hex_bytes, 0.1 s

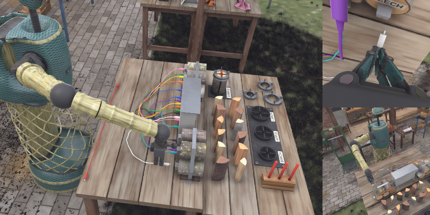R 47 1325 1013, -2 100 1, -14 1 -99, 5. Base. Camera 1405, 3 68 74, 100 -5 0

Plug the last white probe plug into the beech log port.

8137FC8558057F87F4FFD800800800
